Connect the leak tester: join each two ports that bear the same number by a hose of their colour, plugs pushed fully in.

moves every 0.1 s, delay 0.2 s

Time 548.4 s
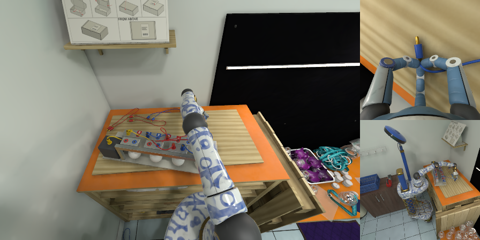C545 R536679424542591500409542500000t500491633i509505632m497503633e515600346 E497546

R500481500i496498497m505496496
R500484500t500504497
hold
Ri496497497
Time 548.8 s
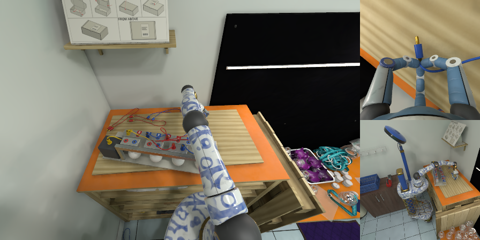C545 R536671425542591501409542500000t500491633i509505632m497503633e515596345 E497546

hold
Ri495497497m505496495
R498496498502500501500t500505497m506496495
R492490494506501504500
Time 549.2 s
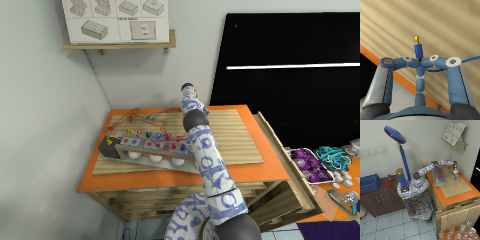C545 R536670425542591500409542500000t500491633i509505632m497503633e515596345 E497546

R483480487512502508500
R473469479518504513500t500506496i494496495m507495494
R466462473522506517500i493496495m508494493
R463461470522506518500t500507495i492495494
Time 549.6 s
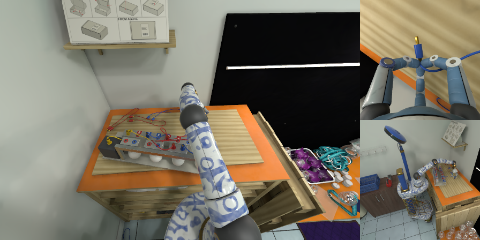C545 R531665421534593512406534507000t500491633i509505632m497503633e510574334 E497546

R463462470520506518500m509494492
R463462471518507518500
R463462471515507518500
R462463471511507517500
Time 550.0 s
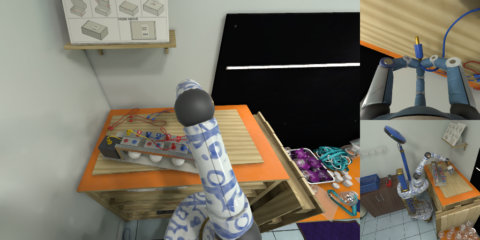C545 R514647410512591540403503522000t500491632i509505632m497503633e510549310 E497546

R461464472506507515500
R460465473503507513500e502485463
R460466473500508512500
R460467471496508511500
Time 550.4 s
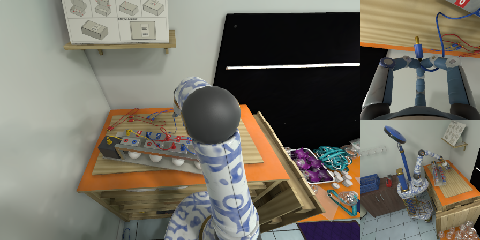C545 R497631397495584553408475531000t500491632i509505632m497503633e513538291 E497546

R461467468494508510500
R464469464493509509500
R469474458493510506500
R478483450492511502500
